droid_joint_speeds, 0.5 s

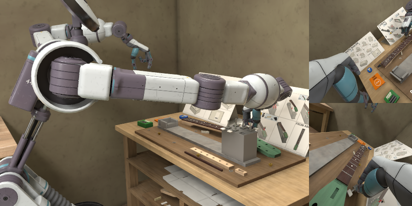R joints 108 13 -83 33 122 -81 -88, 917 -48 75, -2 7 -100, -21 97 7, 0, tips 21 48 153, 25 70 155, 9 54 85. L joints 63 109 -25 121 93 -57 26, 562 516 351, 0 0 -100, -100 0 0, 42, tips 21 -15 153, 21 -100 155, 9 -54 93. Torso joints 422. Base. Camera -19 -1274 566, 33 92 -23, 94 -35 -4

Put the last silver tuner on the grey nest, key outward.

[0.20, 0.42, -0.06, 0.74, 0.01, 0.25, 0.68, 1.00, 0.000, 0.000, 0.000, 0.000, 0.000, 0.000, 0.000, 0.000, 0.000, 0.00, 0.00, 0.00, 0.00, 0.00, 0.00, 0.00, 0.65, 0.000, 0.000, 0.000, 0.000, 0.000, 0.000, 0.000, 0.000, 0.000, 0.000, 0.000, 0.000, 0.000]
